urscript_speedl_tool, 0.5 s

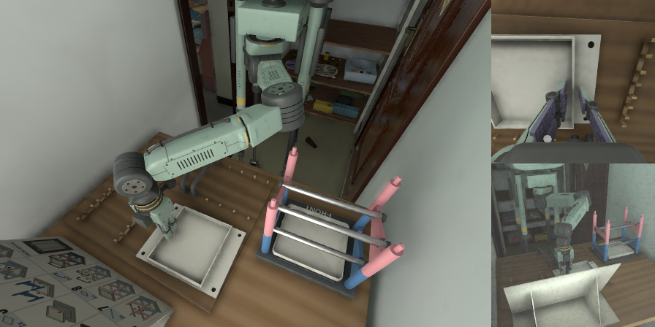R -227 597 282, 0 100 0, -91 0 41, 20. Base. Camera 643, 0 75 66, 100 0 0

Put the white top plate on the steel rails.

speedl(in_tool([0.000, 0.000, 0.020, -0.01, 0.01, 0.00]), a=5)
rq_move(212)
set_base([0.000, 0.000, 0.000])
